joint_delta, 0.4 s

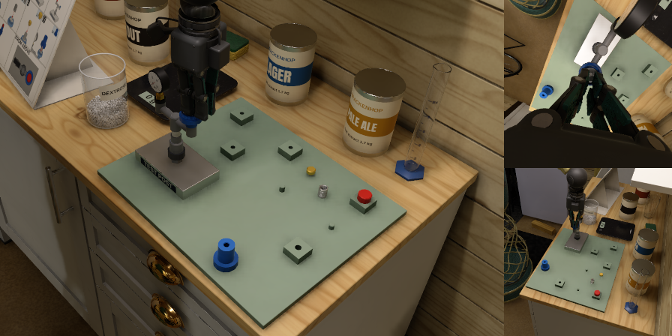R joints 149 -11 -24 99 25 -58 53, 738 -337 202, -1 0 -100, 99 13 -1, 9. Torso joints 594. Camera 123 -903 827, 60 43 -68, 63 -77 6

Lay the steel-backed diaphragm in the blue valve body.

R500500500501500501500515
